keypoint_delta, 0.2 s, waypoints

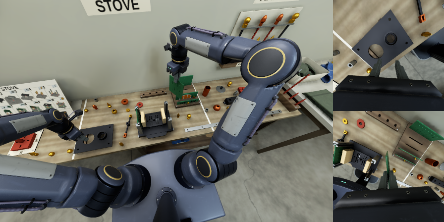R 57 434 476, 0 100 0, 73 0 68, 5. L -474 615 211, 1 100 0, 83 -1 -55, 38. Base. Camera 756, 0 85 53, 100 0 0

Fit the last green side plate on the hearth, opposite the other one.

R477485449501499508500499493 L500500500 B500500500
